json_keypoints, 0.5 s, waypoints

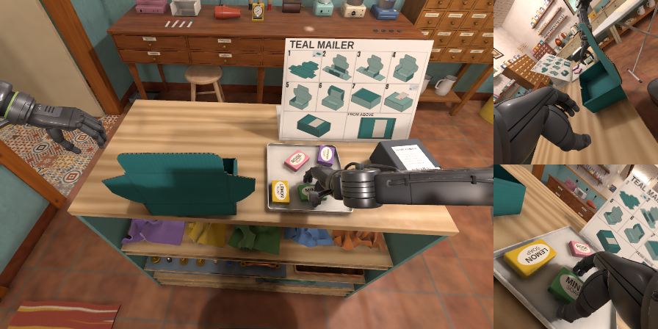R 477 -175 847, 4 11 -99, 100 7 5, 63, tips 12 1 105, 20 77 106, 5 77 105, -8 34 56, -18 33 50. L 504 363 992, 4 -13 -99, -27 95 -14, 41, tips 13 -13 104, 18 -67 105, 4 -67 105, -11 -67 102, -23 -68 91. Base. Head 0 50. Camera 130 1 1375, 64 0 -77, 0 -100 0
{"right": {"points": [471.9, -187.8, 966.6, 435.5, -178.1, 845.3, 518.2, -172.1, 849.4], "thumb": [12.4, 1.5, 104.5], "index": [19.8, 77.1, 105.8], "middle": [5.2, 77.1, 105.3], "ring": [-8.3, 33.8, 55.8], "little": [-17.7, 33.1, 50.4]}, "left": {"points": [499.1, 379.4, 1111.1, 495.5, 392.6, 988.0, 511.8, 333.9, 996.5], "thumb": [12.5, -12.6, 104.4], "index": [17.6, -66.9, 105.4], "middle": [3.9, -66.6, 105.3], "ring": [-10.7, -67.0, 102.2], "little": [-23.1, -68.4, 91.4]}, "base": [0.0, 0.0, 0.000], "head": [-0.001, 0.872]}

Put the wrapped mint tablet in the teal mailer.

{"right": {"points": [471.7, -187.9, 965.7, 442.5, -177.6, 844.7, 511.1, -172.6, 848.2], "thumb": [12.4, 7.7, 104.4], "index": [19.7, 71.9, 105.8], "middle": [5.1, 67.2, 105.3], "little": [-17.5, 33.1, 50.5]}, "left": {"points": [499.2, 379.3, 1111.1, 495.5, 392.7, 987.9, 511.9, 333.9, 996.5], "thumb": [12.7, -12.4, 105.2], "index": [17.4, -67.2, 104.9], "middle": [3.9, -66.6, 105.2], "ring": [-10.7, -67.1, 102.2], "little": [-23.5, -68.3, 92.2]}, "base": [0.0, -0.1, 0.000]}
